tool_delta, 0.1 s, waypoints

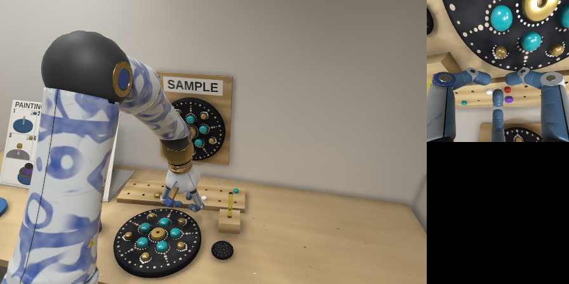R -68 513 639, 6 97 22, -70 -11 70, 25, tips 0 -20 132, 18 10 132, -17 10 132. Base. Camera 1377, 1 44 90, 100 -1 0

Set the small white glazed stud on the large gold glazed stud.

R441516530511518499499t500500500i500500500m500500500 B500499500
